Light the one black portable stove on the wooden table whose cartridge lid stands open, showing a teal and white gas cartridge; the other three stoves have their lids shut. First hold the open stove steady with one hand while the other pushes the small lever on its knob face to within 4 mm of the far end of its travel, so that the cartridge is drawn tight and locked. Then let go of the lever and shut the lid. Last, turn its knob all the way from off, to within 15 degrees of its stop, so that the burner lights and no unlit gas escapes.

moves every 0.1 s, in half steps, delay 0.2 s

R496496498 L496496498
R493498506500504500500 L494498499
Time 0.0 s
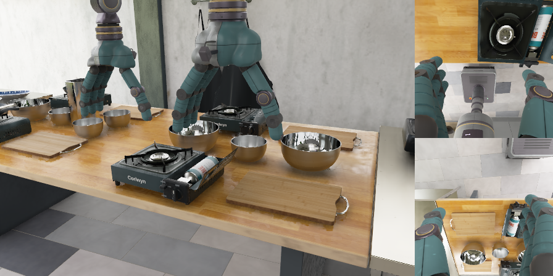C519 R510560445500600500410500544202t500381732i537616735m500616735r463616735e445402388 L422573535500600500590500455201t500620732i537383734m500383734r463383734e348421479

R489500515501510503500 L488502497501498498500
R479504534504520506500 L478508496504496497500
R470508554507532508500 L468514493504494497500
R459516576509544509500 L460524492504492495500
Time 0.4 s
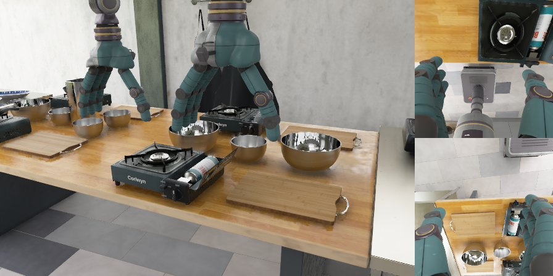C519 R508561449497600501414497552202t500381732i537616735m500616735r463616735e445403390 L420575534501600501590499457201t500620732i537383734m500383734r463383734e347419479

R450522591512554512500 L452532490506490496500
R445528598515560511500 L449538491506490496500
R444532599517562510500 L452540488506488496500
R443534597520560509500 L454544489506488496500
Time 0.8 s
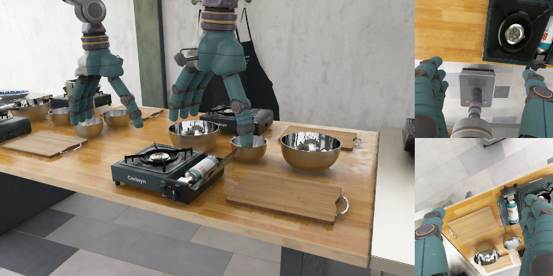C519 R497568471491599513448485584202t500381732i537616735m500616735r463616735e447406398 L409583533505600506593498464201t500620732i537383734m500383734r463383734e345416478

R445536596522560506500 L457546488508490497500
R444540595521560503500 L458548491508490497500
R442546594521560501500 L462550491508488497500
R443552592523560498500 L466552493508488497500
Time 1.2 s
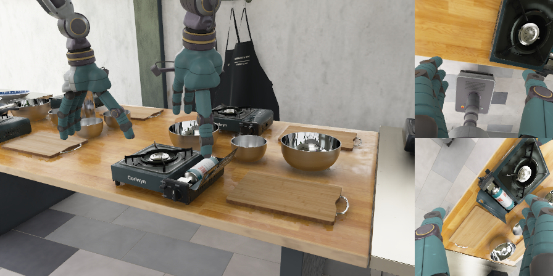C519 R487576491495596527487473595202t500381732i537616735m500616735r463616735e445408408 L402593531507599511596496471201t500620732i537383734m500383734r463383734e346416476

R444560589522560495500 L470552493508490497500
R450560576519554493500 L475550492507490499500
R458556560517546493500 L480544495507492499500
R471542542512534493500 L488530497504494500500
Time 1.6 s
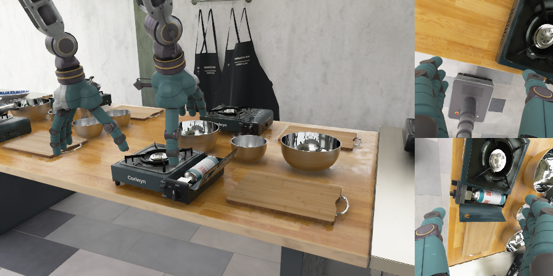C519 R476589511513591539530459586202t500381732i537617735m500616735r463616735e439414425 L396605530509598516598495479201t500620732i537383734m500383734r463383734e352421475

R483528521507520494500 L494516495503496499500
R489512510504508497500 L495506496
hold
R498496499
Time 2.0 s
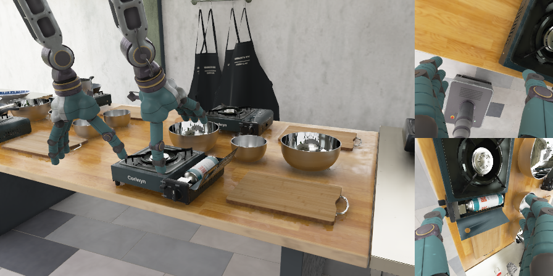C519 R473597517523588540544453577202t500381732i537617735m500616735r463616735e436419435 L394611529509598519598494482201t500620732i537383734m500383734r463383734e356424475

hold
L497498501
hold
hold
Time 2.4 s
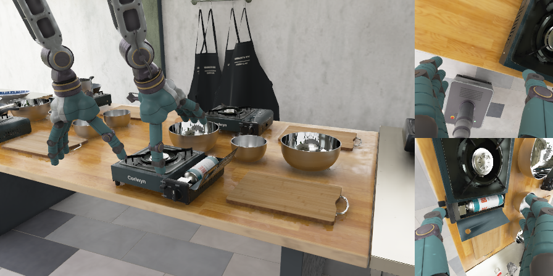C519 R473597517523588541543453577202t500381732i537617735m500616735r463616735e436419435 L394611529509598519598495482201t500620732i537383734m500383734r463383734e356424474

R496492498 L496494498
hold
hold
R496496498
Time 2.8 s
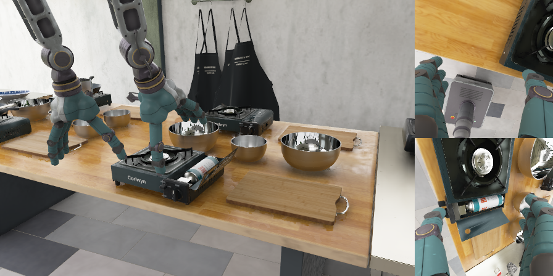C519 R473596517523588541543453577202t500381732i537617735m500616735r463616735e436419434 L394610529509598519598495482201t500620732i537383734m500383734r463383734e356424474

hold
L496498498
R498500499 L496506498
R497504501 L496518500
R495508502 L497526501
R495510502500498500500 L498530499500498500500
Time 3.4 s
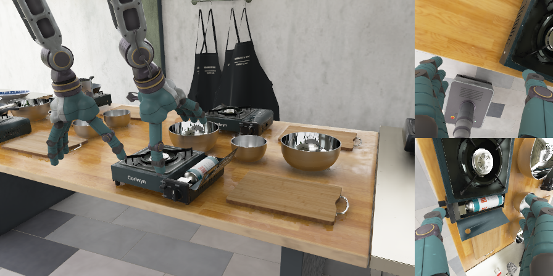C519 R473597517523588541543453577202t500381732i537617735m500616735r463616735e436420435 L394612529509598519598495482201t500620732i537383734m500383734r463383734e357426475

R496512500e521522503 L495526497
R498514499e521522503 L494522495
R496514498e516522508 L494520495
R496514500e514522509 L491522496
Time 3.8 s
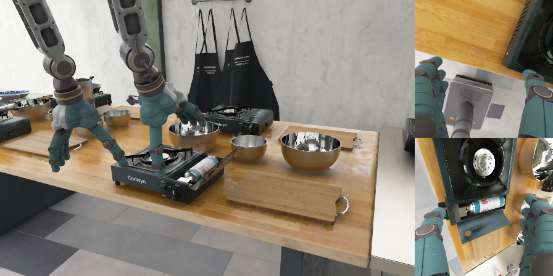C519 R472600518523588541543453577202t500381732i537617735m500616735r463616735e439423435 L393619529508598519598495483201t500620732i537383734m500383734r463383734e360431477

R497516501e514524509 L491526496
R498520499e511524510 L492530494t500498501
R498520499e514524509 L494526493t500496502
R500520500e514526509 Lt500495502
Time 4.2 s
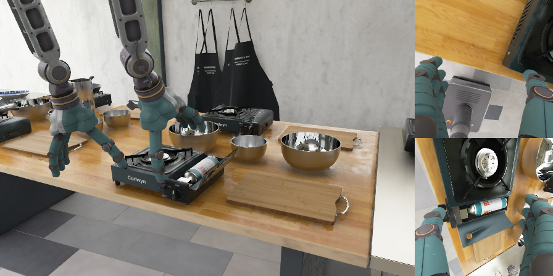C519 R472604518523588541543453578202t500381732i537617735m500616735r463616735e441426437 L393621529514597519598489484201t500623730i537383734m500383734r463383734e356432482

R500522500e515526510 L496518494t500494503
R500522500e515528510 Lt500493503
R500522500e516528508
R498522499e517528506 Lt500493503
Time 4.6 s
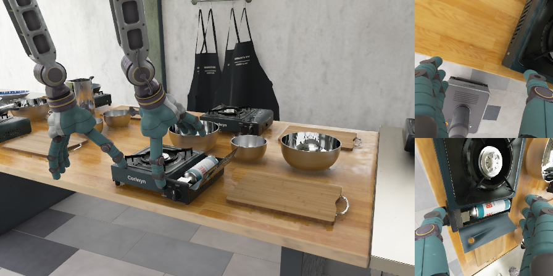C519 R472609518522589540543454578202t500381732i537617735m500616735r463616735e444431438 L393622529516597519598487484201t500622730i537383734m500383734r463383734e354432484

R498522499e517530506 Lt500493504
R498522499e515528505 Lt500492504
R500520500e515528505
R500518500e515526505 Lt500492503
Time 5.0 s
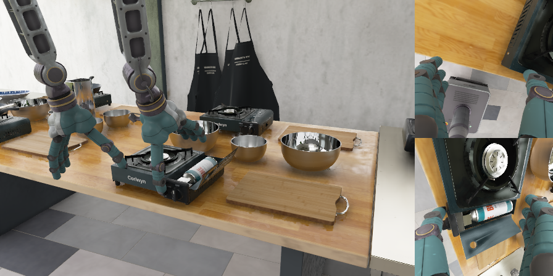C519 R472615518522589540543454578202t500381732i537617735m500616735r463616735e446435440 L393622529516597519598487483201t500622731i537383734m500383734r463383734e354432484

R499516502e517526501 Lt500492503
Rt500498499e522524495 Lt500491503
R498512499t500497499
Lt500491504
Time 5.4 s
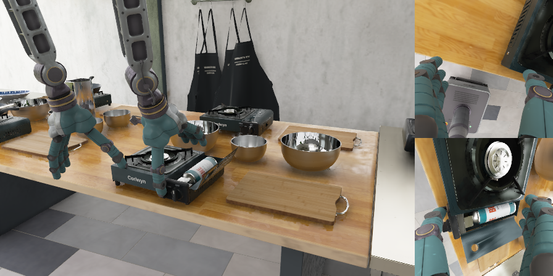C519 R472617518521590538544456579202t500382732i537617735m500616735r463616735e444436442 L393622529516597519598487483201t500621731i537383734m500383734r463383734e354432484

R499508497t500496499 Lt500491504
R497498496
R498482495 Lt500490504
R498456490t500496498
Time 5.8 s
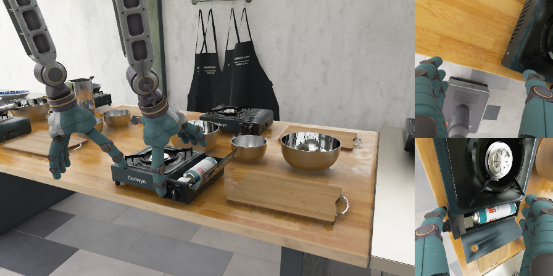C519 R472616518521590538543457579202t500382733i537617735m500616735r463616735e444435441 L393622529517597519598487483201t500621731i537383734m500383734r463383734e354432485

R502432487t500499499
R522426482t500501500 Lt500490504
R544438472
R566456463
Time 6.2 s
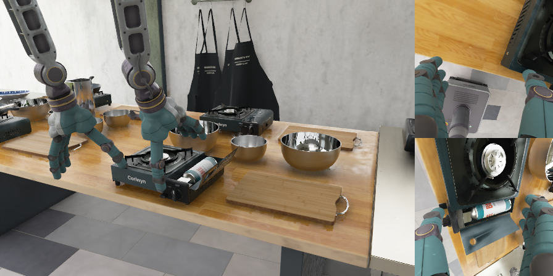C519 R473607516523588541542453577202t500379731i537617735m500616735r463616735e444426434 L393621529517597519598487483201t500620732i537383734m500383734r463383734e354432484

R583472455
R589482454
R588488455 Lt500489504
R588492464
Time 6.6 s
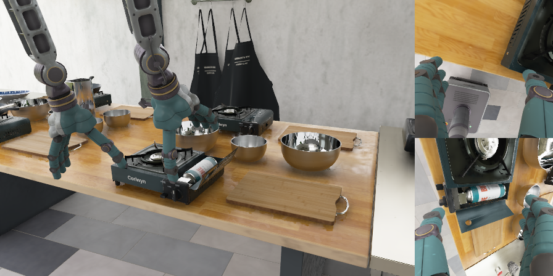C519 R488599507523588541542453578202t500380731i537617735m500616735r463616735e450423422 L393621529517597519598487483201t500620732i537383734m500383734r463383734e354432485

R585492479
R576496503
R561498529 Lt500490504
R533500551
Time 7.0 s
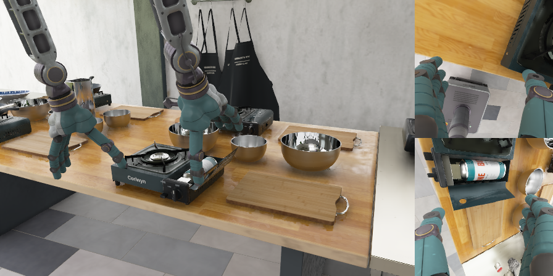C519 R507598501522589541543454578202t500380731i537617735m500616735r463616735e457427416 L394621529517597519598487483201t500619732i537383734m500383734r463383734e354432485

R503498559 L489520495
R471488552
R450480540
R442474534
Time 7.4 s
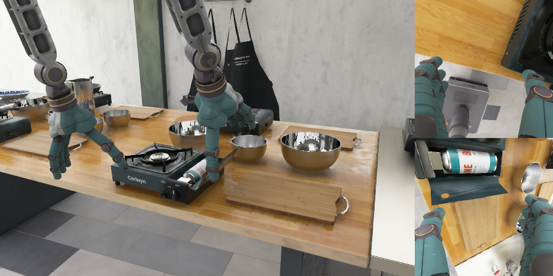C519 R512598512521589541543454578202t500380731i537617735m500616735r463616735e455430424 L394621529517597519598486483201t500619732i537383734m500383734r463383734e353432485

R441476532t500501501
R441484532 L492520494
R442496530
R447506528t500501500
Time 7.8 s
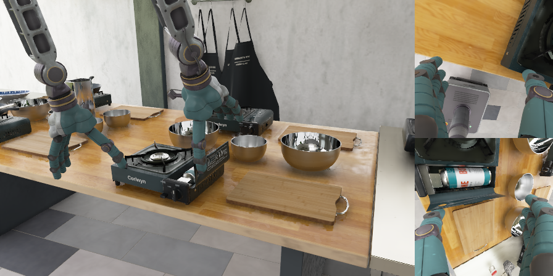C519 R502594519523588541542453577202t500380732i537617735m500616735r463616735e446425430 L394621529517597519598487483201t500620732i537383734m500383734r463383734e354432485

R456512523
R463514518t500501500 L490520493
R472516513
R479512512t500499500 Lt500490505
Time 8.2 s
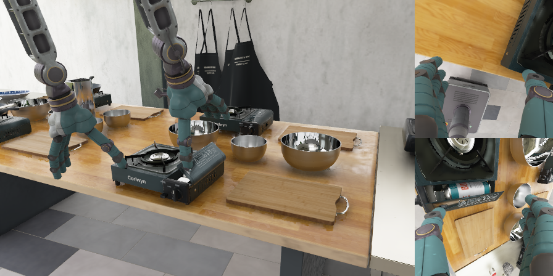C519 R491596524523588541543453577202t500381732i537617735m500616735r463616735e440425437 L394621529517597519598486483201t500620732i537383734m500383734r463383734e354432485

R483510507
R487510505
R489510504
R492508503
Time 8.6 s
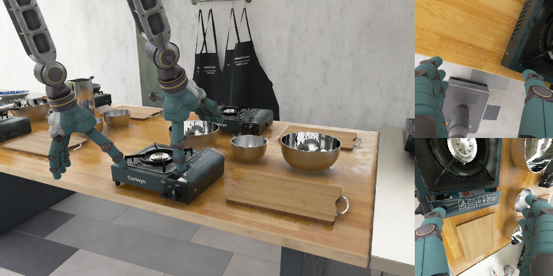C519 R487599526523588541543453577202t500380732i537617735m500616735r463616735e439427440 L393621529517597519598486483201t500620732i537383734m500383734r463383734e354432485

R494506504 Lt500490503
R494508504
R495508502 Lt500490503
R496504500
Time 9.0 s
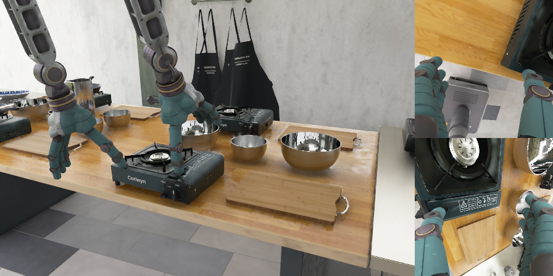C519 R486602527523588541543453577202t500380732i537617735m500616735r463616735e439429441 L394621529517597519598486483201t500619733i537383734m500383734r463383734e354432485

hold
R496502500
hold
R496500498
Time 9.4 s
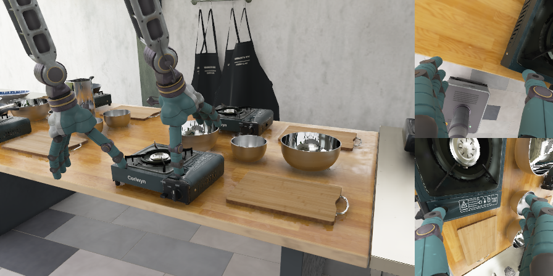C519 R486602528522589540543454578202t500381732i537617735m500616735r463616735e438429442 L394621529517597519598486483201t500619732i537383734m500383734r463383734e354432484

R497490492t500500499
R499480479
R503478461
R504484444t500499500
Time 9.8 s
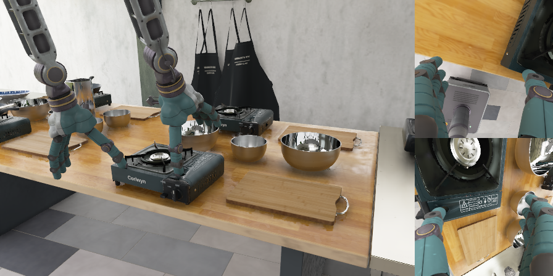C519 R486602526522589540542454578202t500381732i537617735m500616735r463616735e439427440 L394621529517597519598486483201t500619732i537383734m500383734r463383734e354432485

R505496438
R505504443
R502516454
R499526464
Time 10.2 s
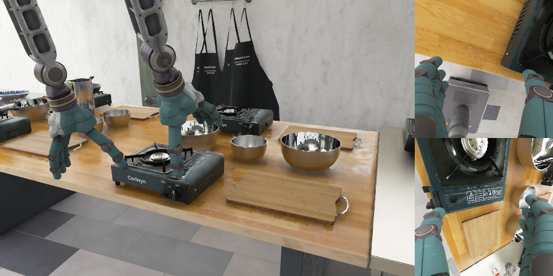C519 R487600515523588541542453577202t500380732i537617735m500616735r463616735e445424430 L394621529517597519598487483201t500619732i537383734m500383734r463383734e354432484

R501530479
R499530488
R494524499
R484518510 L489520495
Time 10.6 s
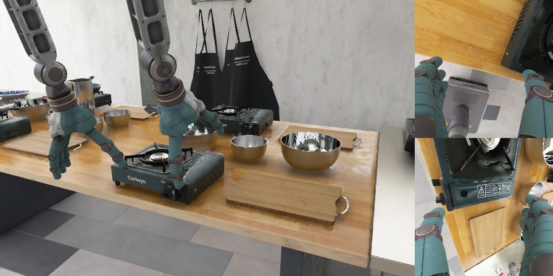C519 R488607508523588541542453577202t500380732i537617735m500616735r463616735e451429427 L394621529517597519598486483201t500619732i537383734m500383734r463383734e354432484

R480512515e499518520
R478508514e498516519
R470510517e498516519
R464512520e498518519 L490520493
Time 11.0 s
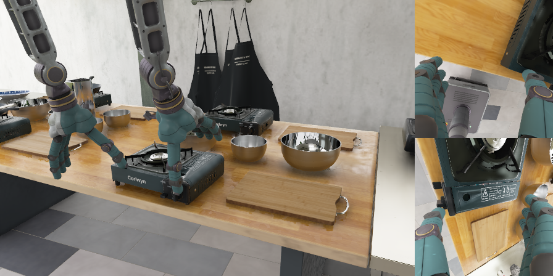C519 R486609509523589540542454578202t500380732i537617735m500616735r463616735e451431431 L394621529517597519598487483201t500619732i537383734m500383734r463383734e354432485

R461514521e501522516
R462518520
R468516516
R474510512
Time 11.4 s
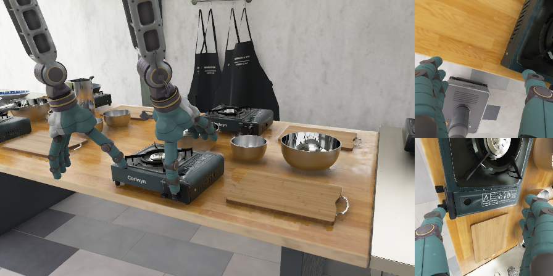C519 R481611512522590538540456581202t500381732i537617735m500616735r463616735e446431436 L394621529517597519598487484201t500619732i537383734m500383734r463383734e354432484

R478498509
R485488504
R496492500
R506500496 L489520495
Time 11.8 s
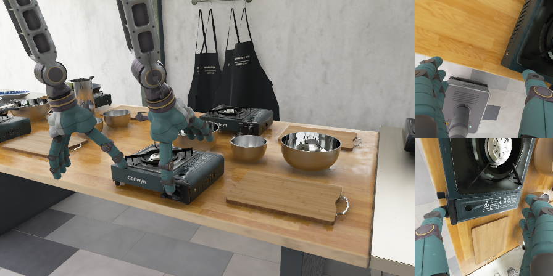C519 R477611514522590539540456580202t500380732i537617735m500616735r463616735e444430437 L394621529517597519598487483201t500619732i537383734m500383734r463383734e354432484

R505508498
R503516499
R502526501
R502534501
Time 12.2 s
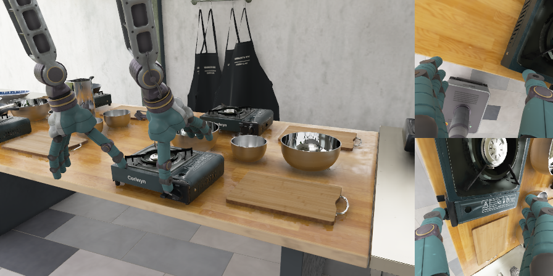C519 R478611514522589539543455578202t500381732i537617735m500616735r463616735e446431436 L394621529517597519598487483201t500620732i537383734m500383734r463383734e354432484

R504534502
R504532502
R502530501
R503530499
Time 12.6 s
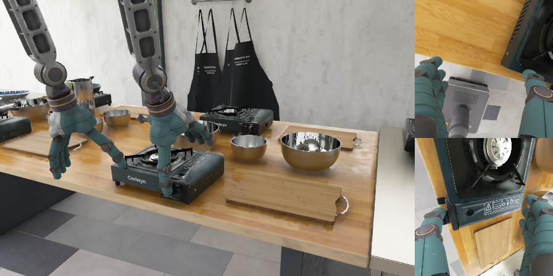C519 R478616514521590538545457578202t500380732i537617735m500616735r463616735e447435439 L394621529517597519598487483201t500620732i537383734m500383734r463383734e354432484

R508526497
R512518494
R510514494t500501500
hold
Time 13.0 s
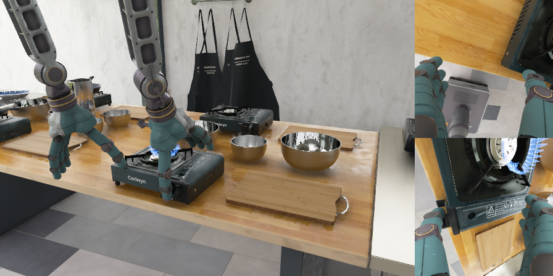C519 R478619514520590537546457578202t500380732i537617735m500616735r463616735e448438440 L394621529517597519598487483201t500620732i537383734m500383734r463383734e354432484

L492520494
hold
Rt500500501
R501504494 Lt500489504
R495496491 L490518493
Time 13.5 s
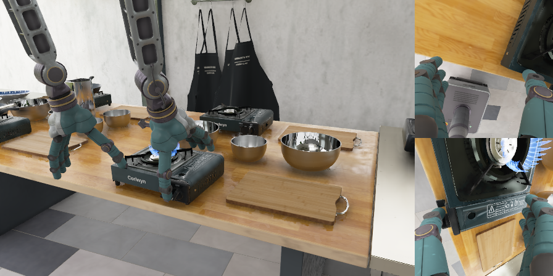C519 R478619514520591537546458578202t500380731i537617735m500616735r463616735e448438440 L394621529517597519598487483201t500620732i537383734m500383734r463383734e354432484

R488486488 L492508494
R485472484 L492496494
R483454481 L494478495
R483440481t500499499 L491460496
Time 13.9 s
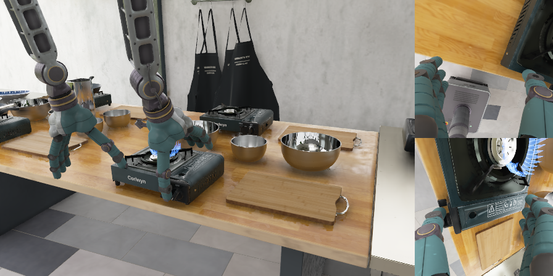C519 R476617512522589540544454577202t500382733i537617735m500616735r463616735e449435436 L394620529515597519598488483201t500618732i537383734m500383734r463383734e355431483

R485434475 L485448495t500495502
R489430468 L476444491t500505498
R492426461 L463446485t500509497
R491424458 L454446485
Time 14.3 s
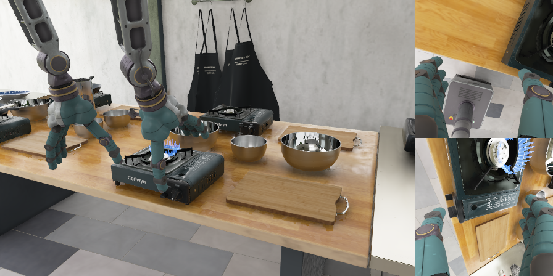C519 R474603507523588542543453577202t500381732i537617735m500616735r463616735e446423428 L390611528509598519598494483199t500610735i537383734m500383734r463383734e355423475

R492422456 L446446483t500506498
R493422455 L442444481
R492426456 L442444481
R492432461 L447448481
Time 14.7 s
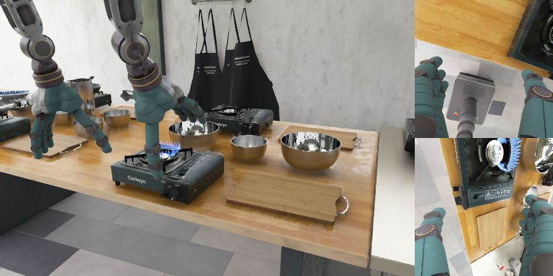C519 R472587497523588542542452577202t500381732i537617735m500616735r463616735e440409416 L380599524509598520598494483201t500619732i537383734m500383734r463383734e346412470

R494446471 L458460486
R496464480 L471472491e476480495
R497482492 L485486495e488492501
Le501502503
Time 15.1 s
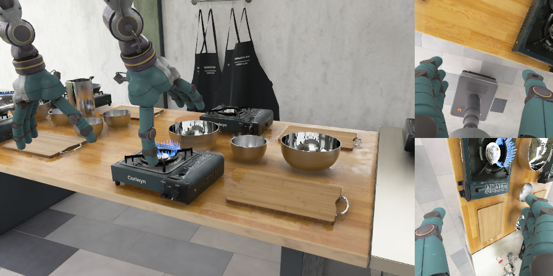C519 R471575490523588542542452577202t500381732i537617735m500616735r463616735e434399406 L371590521509598520598494483201t500619732i537383734m500383734r463383734e337403467

R500496500
hold
hold
hold
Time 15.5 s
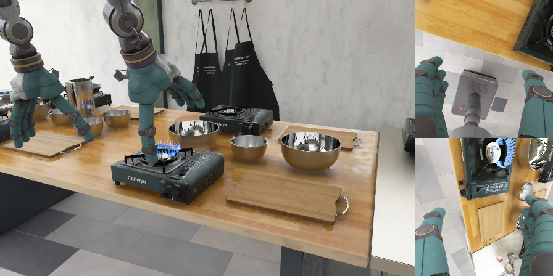C519 R472575490522588541543453577202t500381732i537617735m500616735r463616735e433399407 L371590521508598519598495483201t500619732i537383734m500383734r463383734e337403467

L496496498
R496496500 L496496498
hold
R496496498
hold
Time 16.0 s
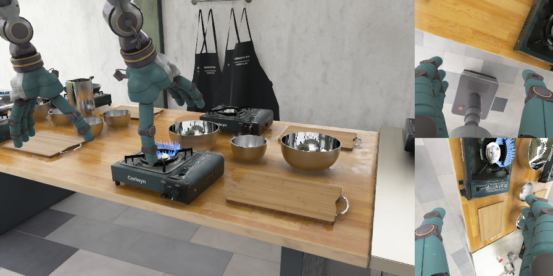C519 R471575490523588541543453577202t500381732i537617735m500616735r463616735e432399407 L370590521508598519598495483201t500619732i537383734m500383734r463383734e337403467

hold
hold
hold
hold
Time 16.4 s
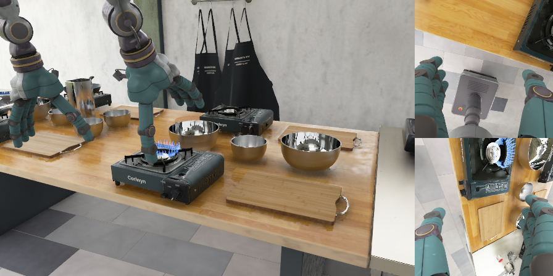C519 R471575490523588541543453577202t500381732i537617735m500616735r463616735e432399407 L370590521508598519598495483201t500619732i537383734m500383734r463383734e337403467

hold
hold
hold
hold
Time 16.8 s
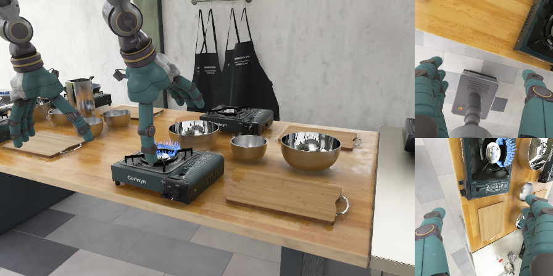C519 R471575490523588541543453577202t500381732i537617735m500616735r463616735e432399407 L370590521508598519598495483201t500619732i537383734m500383734r463383734e337403467

hold
hold
hold
hold
hold
hold
hold
hold
hold
hold
L496496498
done
